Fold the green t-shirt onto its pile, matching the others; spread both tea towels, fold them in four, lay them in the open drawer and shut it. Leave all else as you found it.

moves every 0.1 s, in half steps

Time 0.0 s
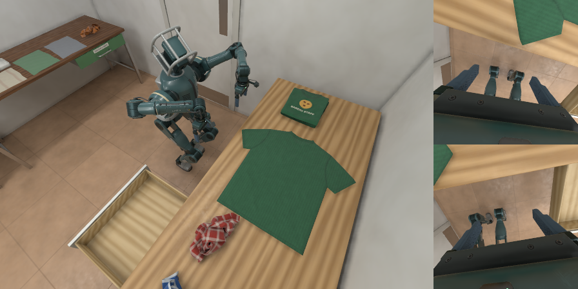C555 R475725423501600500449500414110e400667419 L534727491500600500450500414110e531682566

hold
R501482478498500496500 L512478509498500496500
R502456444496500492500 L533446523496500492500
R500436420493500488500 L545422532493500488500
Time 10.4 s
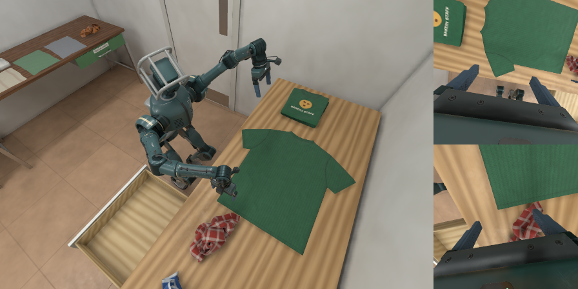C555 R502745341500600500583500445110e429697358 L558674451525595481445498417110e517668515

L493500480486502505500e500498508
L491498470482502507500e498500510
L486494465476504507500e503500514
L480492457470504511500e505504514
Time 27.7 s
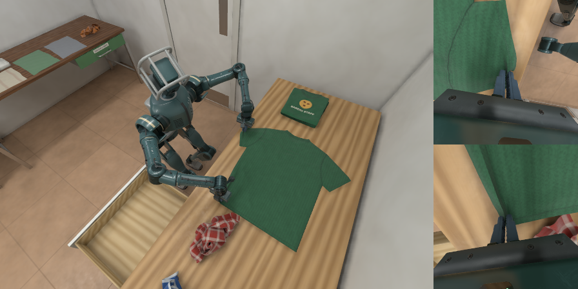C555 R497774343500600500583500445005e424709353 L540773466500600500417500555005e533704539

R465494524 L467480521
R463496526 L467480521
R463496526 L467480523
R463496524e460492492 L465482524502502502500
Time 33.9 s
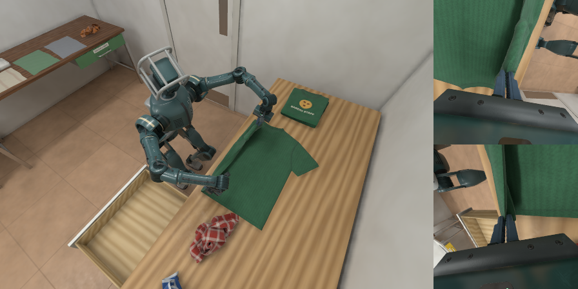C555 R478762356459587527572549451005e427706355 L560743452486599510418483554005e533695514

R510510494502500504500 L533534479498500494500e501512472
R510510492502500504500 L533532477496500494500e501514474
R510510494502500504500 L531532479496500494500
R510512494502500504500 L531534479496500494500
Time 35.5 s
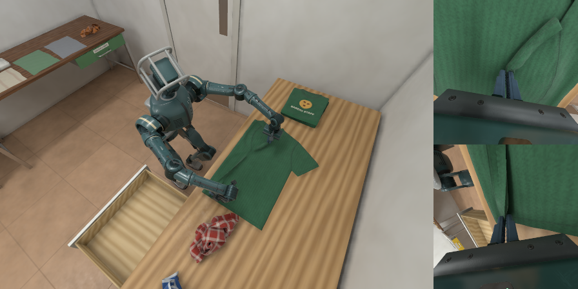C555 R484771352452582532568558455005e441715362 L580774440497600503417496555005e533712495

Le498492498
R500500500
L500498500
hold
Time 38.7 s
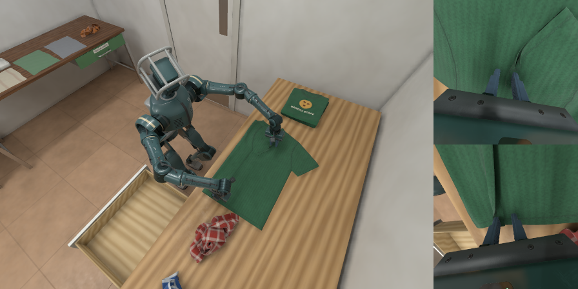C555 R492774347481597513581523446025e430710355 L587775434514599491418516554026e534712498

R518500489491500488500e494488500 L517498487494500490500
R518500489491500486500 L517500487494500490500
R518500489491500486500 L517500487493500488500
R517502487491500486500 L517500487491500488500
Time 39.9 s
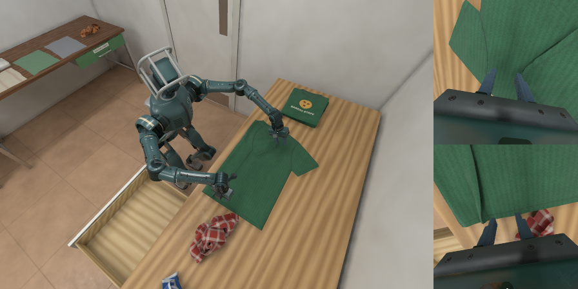C555 R501761340504600497583495445041e425703355 L596762428532592478423539551041e534706501

R510434494496500494500e498468508 L502434498498500496500
R506456496 L502456498
hold
R500502500500500500500 L500500500500500500500
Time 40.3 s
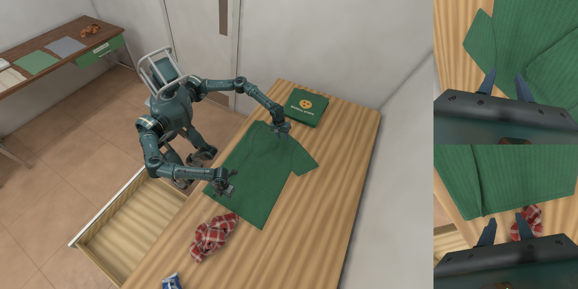C555 R503751339507600495583492445041e425698356 L596753428534591478424540550041e533702501

hold
R500500500
hold
B507501498
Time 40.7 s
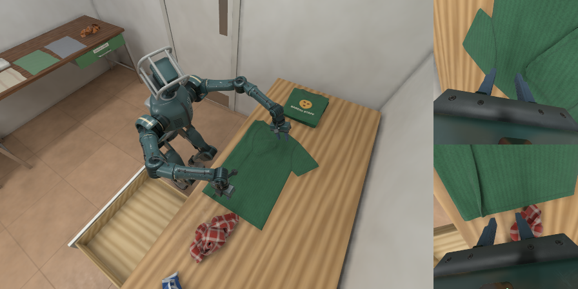C555 R503751339507600495583491445041e425698356 L596753428534591477424541550041e533702501

B518503494
B532505489
B544506485
B554507482
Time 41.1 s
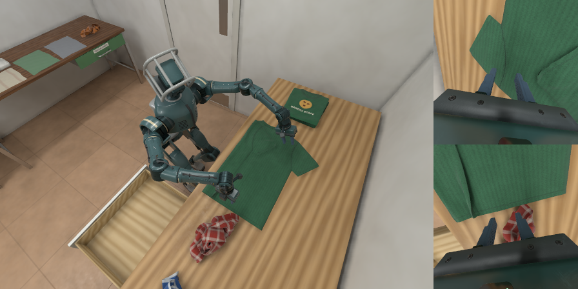C555 R509751332507600495581491442041e432698351 L605753419533591476425541552041e544702493

B561508480
B566508479
B566508479
B564508479
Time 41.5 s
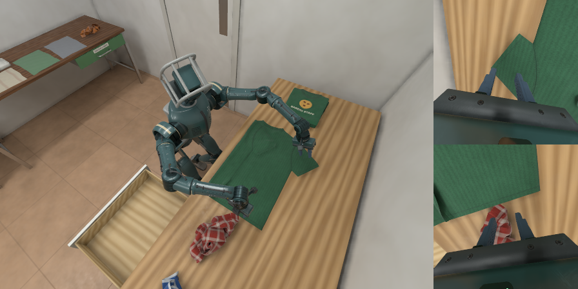C555 R524751315507600495578491438041e448698338 L625753395532591475428541557041e568702473

B557507480
B549506483
L498498500 B539505487
B526504491
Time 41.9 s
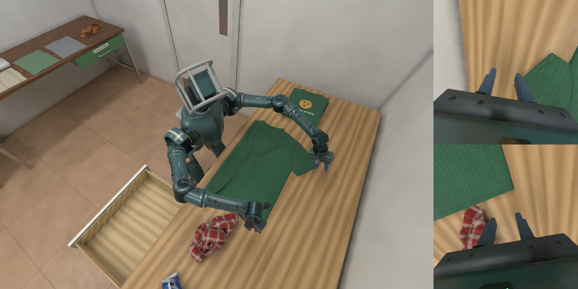C555 R535752300506600495575492434041e460698327 L640753375530592473431540560041e587702456

B513502495
hold
hold
hold
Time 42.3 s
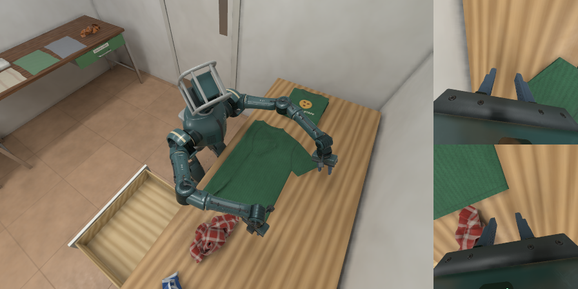C555 R536751298506600494574492433041e462698325 L642753372530591473432541561041e590702453

hold
hold
hold
R506512510502496502497 L501512520506496508500
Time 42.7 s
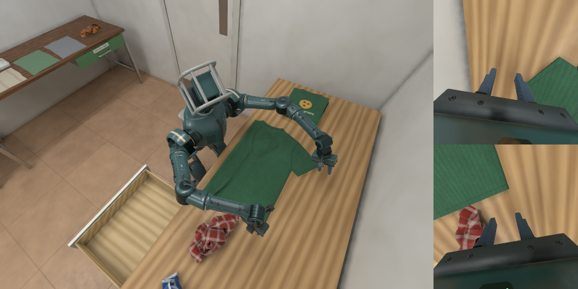C555 R537752298506600494574492433041e462698325 L642753372530592473432540561041e590702453

R515522517502494504500 L500524538511494516497
R519530523502492504500 L500530548515492517500
R519528523502492502500 L502528550515492517500
R519528523504492504500 L500528550515492519500
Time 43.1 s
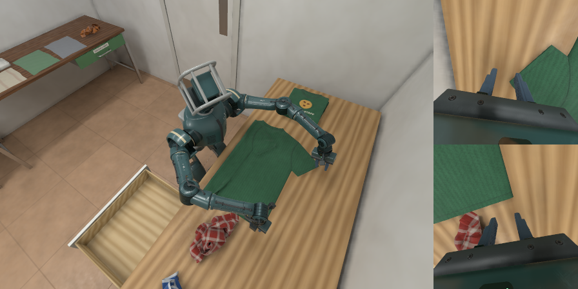C555 R540758302504600497578495438038e466700326 L642759382519597484424525560038e591704454

R519526521504492504496 L500530548515492519497
R519528521502492504500 L500530548515492517500
R517528521502492502500 L500528548515494517500
R519528521502492504500 L500526550515494517500
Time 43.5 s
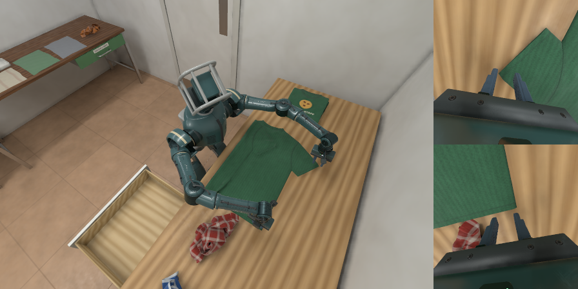C555 R544763307502600499581498442034e470703326 L642765392507600495419509557035e591708454

R517526521504492504500 L500524544513492517500
R511518514 L499516528509494512500
L498506510
R500500500 L498500502
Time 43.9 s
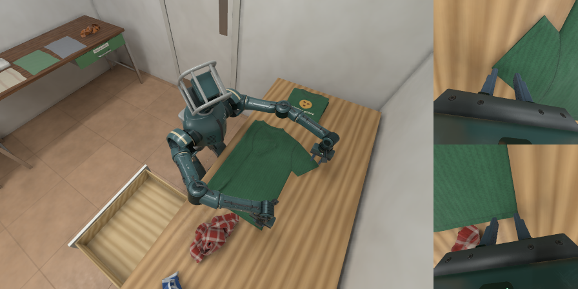C555 R546766309500600500583500444034e473705327 L641767397500600500417500555035e591710453

hold
hold
R500514500 L502516504
R500530500e502506500 L502530506
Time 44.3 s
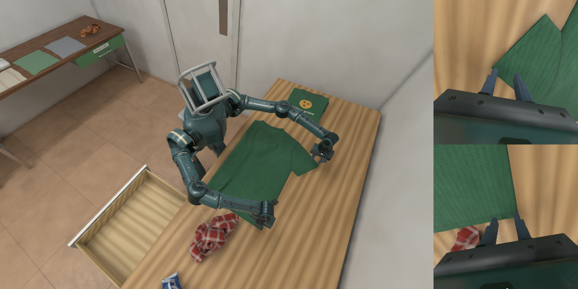C555 R546768309500600500583500444034e473706327 L642769398500600500417500555035e592711454

R500540500 L502540508
R500536500 L502536506
R498524500 L502522506
hold
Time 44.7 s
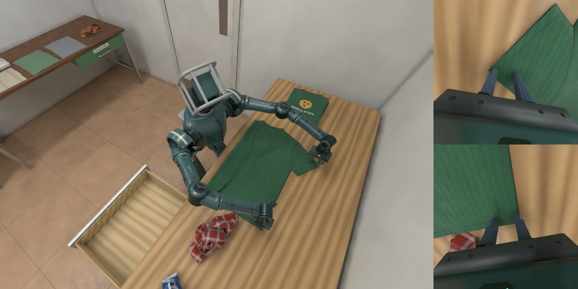C555 R546774309500600500583500444034e474708327 L642775399500600500417500555035e592714455

L500500500
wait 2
R500502500 L500504500
R500506500 L500506500
R500508500 L500508500
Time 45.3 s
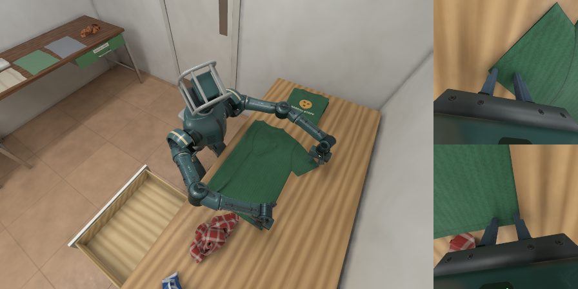C555 R546775309500600500583500444034e474708327 L642776399500600500417500555035e593714456

R500506500 L500506500
R500506500 L500506500
R500508500 L500508500
R500508500 L500508500
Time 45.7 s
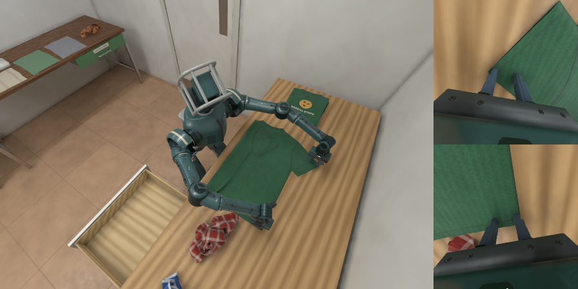C555 R546776309500600500583500444034e474709327 L642778399500600500417500555035e593715456

R500508500500498500497 L500508500
R500508500 L500508500500500500497
R500508500500500500500 L500508500
hold
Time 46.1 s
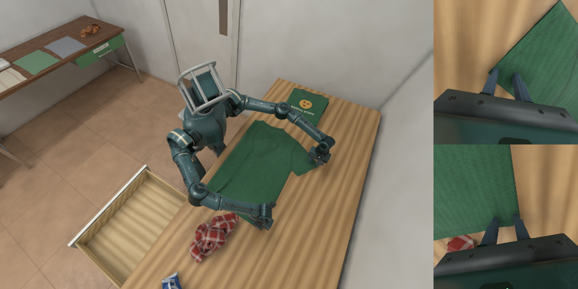C555 R546776309500600500583500445031e474710327 L642778399500600500417500555032e593716455

hold
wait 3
R500508500500500500494 L500508500500500500494
R498508502 L498508502
R496508504500500500490 L496508504500500500490
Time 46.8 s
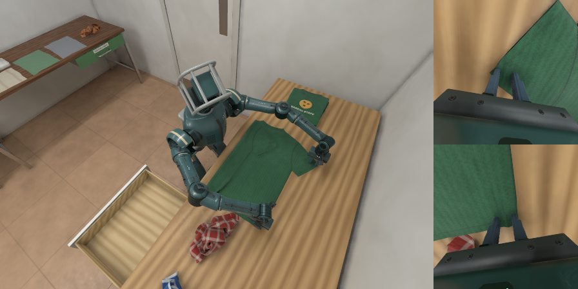C555 R546776309500600500583500445022e474709327 L641778399500600500417500555022e593716456

R494508504 L494508504
R494510502500500500492 L496508504502500500494
R492508504 L496508504
R494508504502500502496 L496508504500500500495
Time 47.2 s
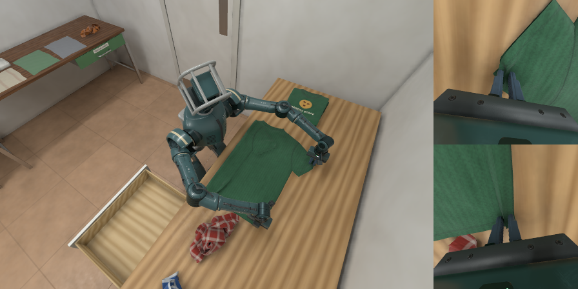C555 R544776310501600499583499445008e472709326 L640778400500600500417500555009e593715458

R492510504 L494508504
R492508504 L494510504500500500495
R492508504 L494510504
L496508504
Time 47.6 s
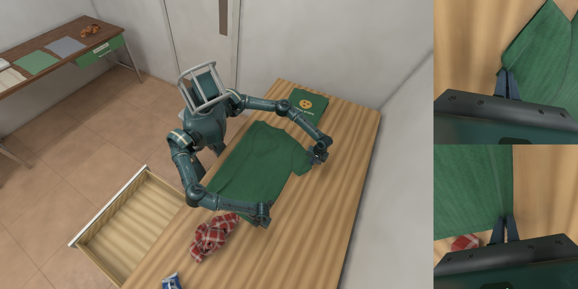C555 R543776311500600500583500445007e471709326 L639778400501600499417501555003e594715460

R496508502
hold
hold
R498510500 L498510502
hold
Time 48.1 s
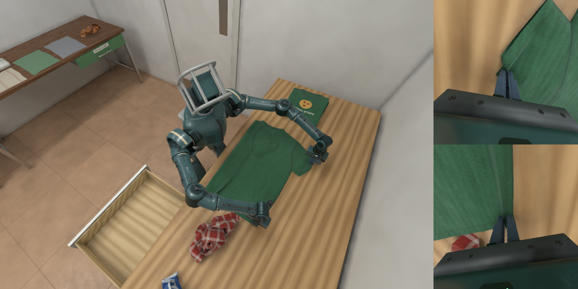C555 R543776311500600500583500445007e471709326 L639778401501600499417501555003e594715461

hold
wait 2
R496498502500500500500 L494488506
R494488502498500498500 L490466508500500500500
R494478502498500496495 L488448509498500496500
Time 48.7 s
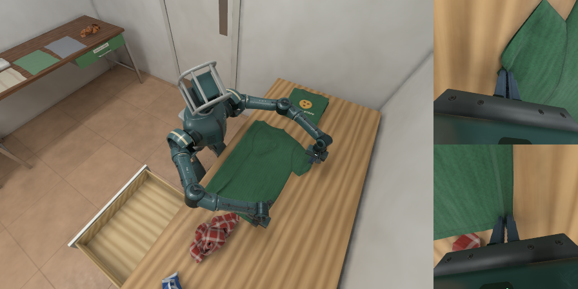C555 R543776311501600499583499445007e469708325 L638776402501600500417501556003e595713463

R496472502496500496500 L488444509
R496474504496500496500 L488446509498500496500
R496476504498500496500 L488448507
R494478502498500494500 L482452511498498496500
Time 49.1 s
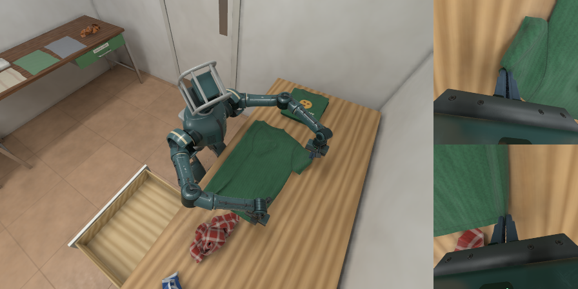C555 R542770312504600497583495445005e466706324 L636764403504600498417504555003e595707469

R494484504496500494500 L479460513498500496500e500472536
R492486506496500494500 L477464517496500496500
R490486506496500494500 L477464517496500496500
R490488504496500494500 L477464517496500496500
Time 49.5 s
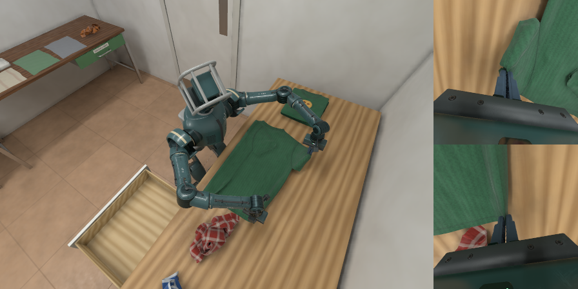C555 R540767313508600494583490445005e462704324 L631756406507600495417508555003e596702477

R492488504496500494500 L475464515498500496500
R492486506496500494500 L477464517498500494500
R492486506496500494500 L475466517498500494500
R490488506496500492500 L473470519496500496500
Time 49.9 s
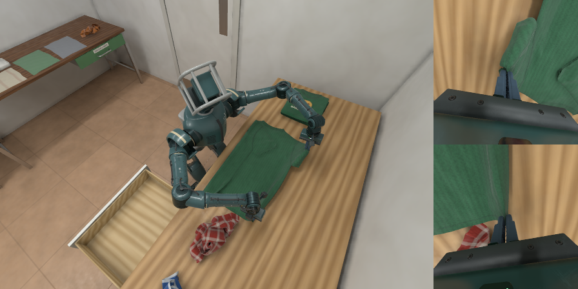C555 R539765314511599492583486445004e457702323 L627749409511599494417512555003e595699484

R488492507496500492500e474488499 L469476521496500496500
R488492507496500492500 L467480521498500496500
R488492509496500494500 L467480521498500496500e493488534
R488492507496500494500 L469480521498500496500e493490534
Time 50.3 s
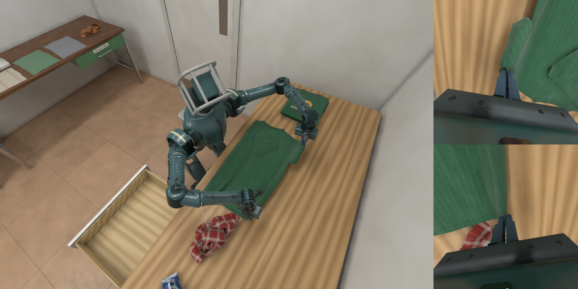C555 R536762316517598488582479446004e452701323 L620744414514599491418517555003e594698491

R488494509496500492500 L467480523496500496500e494494536
R488494509496502492500 L467480523496500496500e493496532
R488492509496500492500 L467480523498500494500e491494532
R486494509494500494500 L463486526498500496500
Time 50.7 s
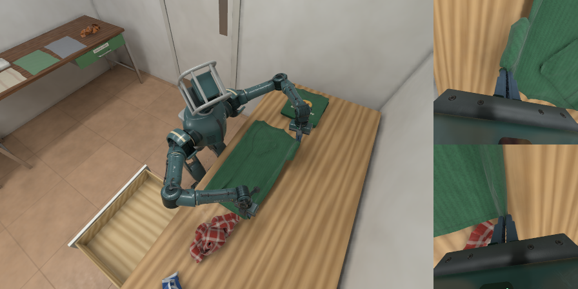C555 R534761317522596485580473447004e447700322 L613739418518598488419521554003e592696499

R484498509496500494500 L459494528498500496500
R484500509496500494500 L459498528
R484498511496500494500 L457498528498500498500
R484498511496500494500 L457498530498500498500
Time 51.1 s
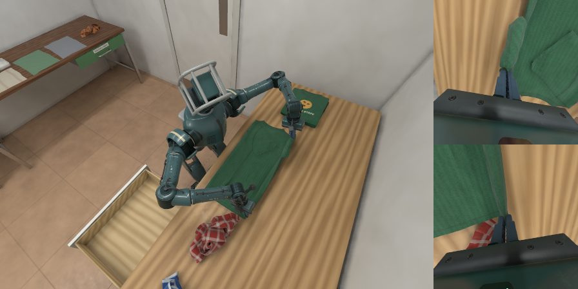C555 R530761319526595482579468448004e442701322 L604738424520597487419524554003e591697506

R484498511496500494500 L457498532
R484500509496500494500 L457498530500500498500
R486500509496500494500 L459500526498500498500
R490500506 L475500517
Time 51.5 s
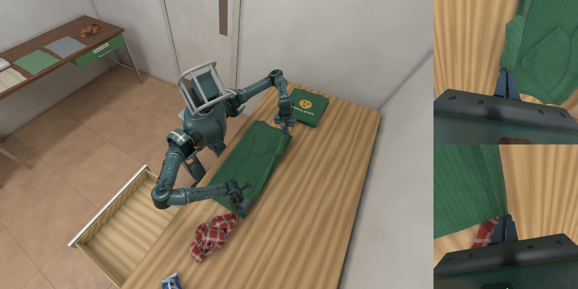C555 R527760322530593480578464449004e437702322 L595738430522596485420526553003e589699512

hold
L500500500
hold
L498500500500500498500
